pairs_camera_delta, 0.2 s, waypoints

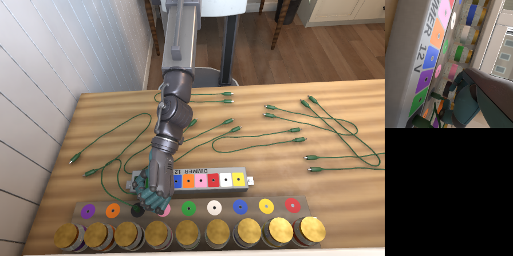R -126 176 505, -74 66 15, 51 70 -50, 7, tips 17 29 104, 18 66 105, 6 36 86, -8 32 79, -18 32 70. Base. Camera 582, -5 -56 -83

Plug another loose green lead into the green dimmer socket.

position x=+12 y=-23 z=-8 rotation rx=+1.3 ry=+1.2 rz=-0.9 thumb thumb_x=+0 thumb_y=+0 thumb_z=+0 index index_x=-1 index_y=+0 index_z=-1 middle middle_x=+0 middle_y=+0 middle_z=+0 ring ring_x=+0 ring_y=+0 ring_z=-1 little little_x=+0 little_y=+0 little_z=+0 | base forward=+0 left=+0 turn_left=+0.0
